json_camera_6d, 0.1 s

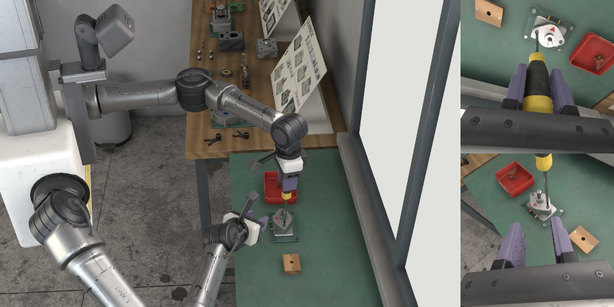R 69 180 1574, 51 -15 85, 84 31 -45, 36. L 156 77 1615, 3 78 62, -22 -60 77, 29. Base. Camera 1280, -4 -78 -62
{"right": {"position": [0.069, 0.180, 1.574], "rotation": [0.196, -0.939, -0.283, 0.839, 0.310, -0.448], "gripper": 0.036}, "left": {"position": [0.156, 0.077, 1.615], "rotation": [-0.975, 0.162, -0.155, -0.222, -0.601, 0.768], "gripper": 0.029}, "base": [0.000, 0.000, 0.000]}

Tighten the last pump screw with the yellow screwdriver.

{"right": {"position": [0.069, 0.180, 1.574], "rotation": [0.196, -0.939, -0.283, 0.839, 0.310, -0.448], "gripper": 0.036}, "left": {"position": [0.154, 0.076, 1.616], "rotation": [-0.789, 0.401, -0.466, -0.614, -0.474, 0.631], "gripper": 0.000}, "base": [0.000, 0.000, 0.000]}
